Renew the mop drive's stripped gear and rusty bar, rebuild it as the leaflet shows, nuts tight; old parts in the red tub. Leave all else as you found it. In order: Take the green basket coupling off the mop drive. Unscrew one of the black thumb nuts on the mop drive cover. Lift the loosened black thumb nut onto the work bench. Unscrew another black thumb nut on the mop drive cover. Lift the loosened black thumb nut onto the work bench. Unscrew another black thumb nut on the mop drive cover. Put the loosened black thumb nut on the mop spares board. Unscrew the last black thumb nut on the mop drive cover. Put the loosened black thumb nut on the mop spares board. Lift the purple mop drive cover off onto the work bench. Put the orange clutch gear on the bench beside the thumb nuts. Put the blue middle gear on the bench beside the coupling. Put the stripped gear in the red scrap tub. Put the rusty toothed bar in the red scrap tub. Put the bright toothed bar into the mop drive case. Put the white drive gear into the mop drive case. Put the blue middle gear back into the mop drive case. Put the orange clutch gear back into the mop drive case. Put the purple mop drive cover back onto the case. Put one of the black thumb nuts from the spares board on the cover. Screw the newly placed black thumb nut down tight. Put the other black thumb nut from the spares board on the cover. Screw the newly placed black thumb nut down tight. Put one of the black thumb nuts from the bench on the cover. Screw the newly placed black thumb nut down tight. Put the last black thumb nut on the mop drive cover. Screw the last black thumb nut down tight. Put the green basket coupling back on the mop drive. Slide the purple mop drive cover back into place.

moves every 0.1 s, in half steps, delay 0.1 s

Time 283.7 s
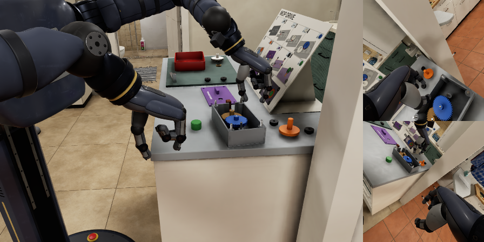C526 R486568358500600500590500543027t515517624i515575625m506543574r490541566l479539559e412518286 L538575429501600500403501526017t515475624i515431625m506456574r490460566l479461559e494512514

L474532506
L492524501
L498514500
L498508500
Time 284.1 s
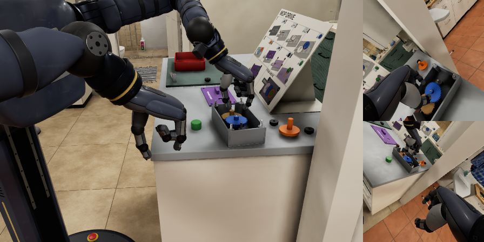C526 R486568358500600500590500543027t515517624i515575625m506543574r490541566l479539559e412518286 L533581430500600500403500526017t515475624i515431625m506456574r490460566l479461559e494514515

L498504500
L500502500
hold
hold
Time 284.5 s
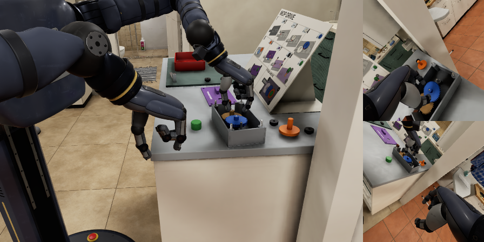C526 R486568358500600500590500543027t515517624i515575625m506543574r490541566l479539559e412518286 L532582430500600500403500526017t515475624i515431625m506456574r490460566l479461559e494515515

L500500500
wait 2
L498510498t500495500i500504500
L498520498
L498522500i500504500
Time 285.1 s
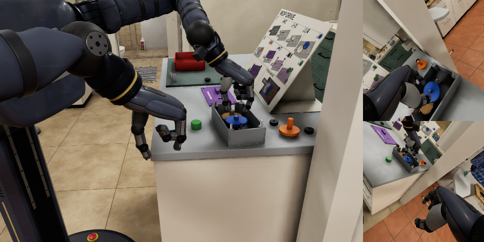C526 R486568358500600500590500543027t515517624i515575625m506543574r490541566l479539559e412518286 L532583430500600500403500526016t515475624i515432625m506456574r490460566l479461559e495515514

L500520500t500496500i500505500e503500494
L500514500t500497500e502498498
Lt500497500i500505500
L498502500t499496500i500505500
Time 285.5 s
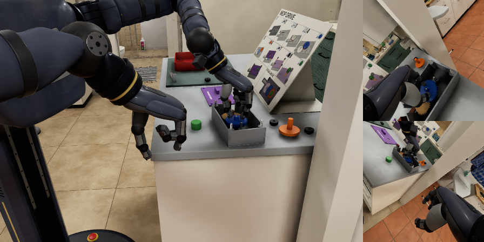C526 R486568358500600500590500543027t515517624i515575625m506543574r490541566l479539559e412518286 L532587430500600500403500526007t515469624i516438625m506456574r490460566l479461559e495516513

Lt500496500i501505500
Lt500496500
Lt500500499
Lt500496499i500506498m500500499r500500499
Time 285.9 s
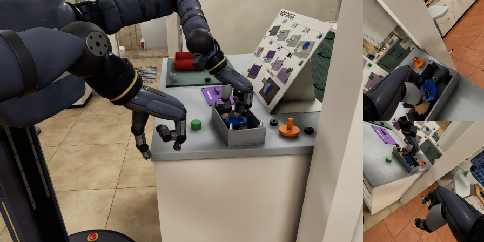C526 R486568358500600500590500543027t515517624i515575625m506543574r490541566l479539559e412518286 L532587430500600500403500526003t515466625i516441626m506456574r490460566l479461559e495516513

Lt501491497i501511496m500500497r500500497l500500498
Lt501489497i502513496
L500496500m500500497r500500497l501500497
L500490500t501489497m500500497r500500497
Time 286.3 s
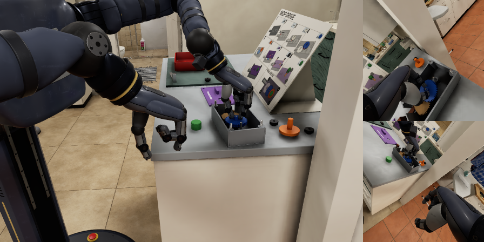C526 R486568358500600500590500543027t515517624i515575625m506543574r490541566l479539559e412518286 L532587430500600500403500526001t515465624i516442626m506456571r490460563l479461557e495516513

L500482500m500500497r500500497l501499497
L498470500m500500497r500500497
L494448497500506500500m500500497r500500497l500500498
L483430491500516500500m500500497l500500498
